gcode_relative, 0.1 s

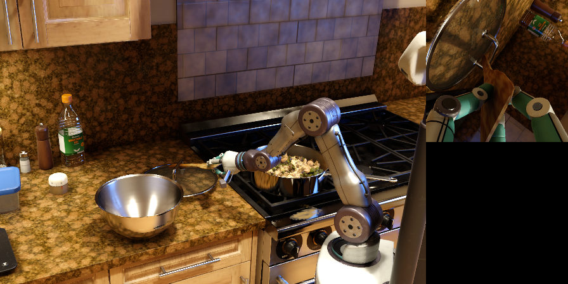R 541 -167 140, 87 -31 -38, 36 -13 93, 0, tips 0 -10 124, 3 2 121, -4 2 122. Camera 57 1239 869, 30 -87 -40, -94 -33 2

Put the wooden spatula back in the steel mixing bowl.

G91 G1 X-2.1 Y1.3 Z-6.3 A-0.5 B-1.3 C0.1 S30.3
